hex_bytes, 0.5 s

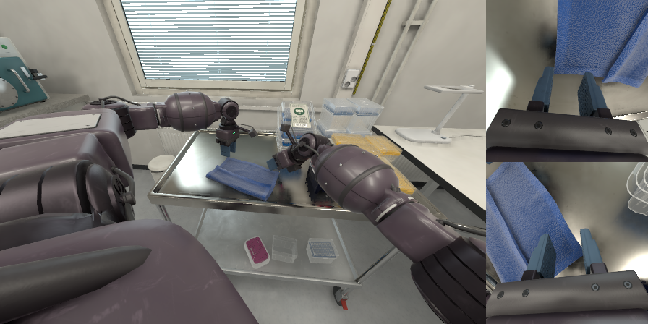R 122 366 485, -46 73 51, 80 10 59, 36. L -61 370 575, -3 100 -9, -44 -9 -89, 36. Camera 1268, 0 60 80, 100 0 0

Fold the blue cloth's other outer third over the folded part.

74C82C9118008008009CD80A7D39618008008009DE
